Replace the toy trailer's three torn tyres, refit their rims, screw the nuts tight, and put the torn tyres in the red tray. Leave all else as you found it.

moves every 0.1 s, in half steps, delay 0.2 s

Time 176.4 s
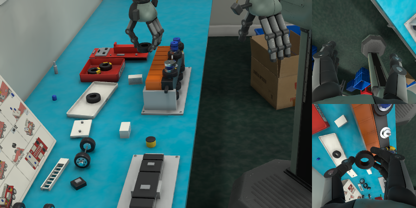C529 R486655623500600500594500467046t500469645i523524646m500532647r477528647e500561693 L561625539501600500451500587126t500576645i523426647m500426647r477426647e632542518

R560500496499480498500
R546500498499484498500
R530500499502490499500
R520500499502494499500
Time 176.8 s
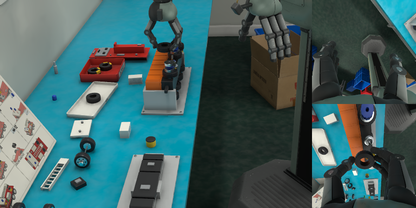C529 R499655622500600500598500483046t500469645i523524646m500532647r477528647e500560693 L561625539501600500451500587126t500576645i523426647m500426647r477426647e632542518

R509500500499498498500
hold
hold
hold
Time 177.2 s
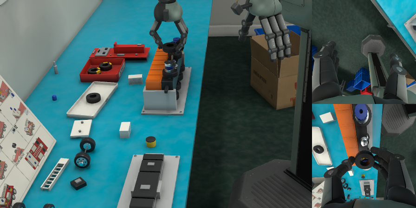C529 R502655622500600500599500485046t500469645i523524646m500532647r477528647e500560692 L561626539501600500451500587126t500576645i523426647m500426647r477426647e632542518

hold
R505502515
R507508528
R507520534
R508532530
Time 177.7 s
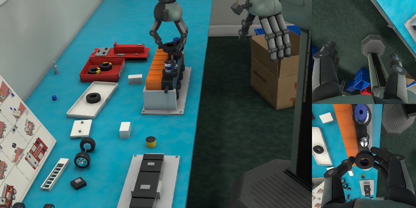C529 R502656624500600500599500485046t500469645i523524646m500532647r477528647e500561695 L561626539501600500451500587126t500576645i523426647m500426647r477426647e632542518

R505544520e493518503
R502548508
R502538499
R502528499
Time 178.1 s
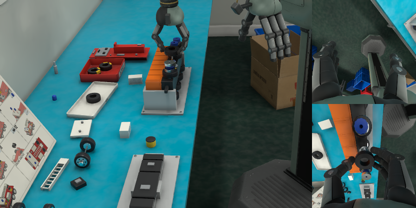C529 R503664629500600500599500485046t500469645i523524646m500532647r477528647e498565697 L561625540501600500451500587126t500576645i523426647m500426647r477426647e632542518

R503522501
R501518502
R502520504
R502524504
